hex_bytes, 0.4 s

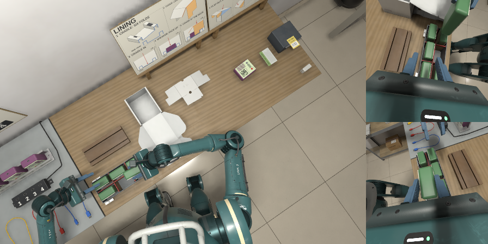R -209 1031 -62, -65 68 -35, -47 0 88, 37. L -384 1059 -100, 57 73 36, 54 -1 -84, 43. Base. Camera 1267, 0 99 14, 100 0 0

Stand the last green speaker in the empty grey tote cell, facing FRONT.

8B07429FB8C680074EC048008008008008008009B9800800800
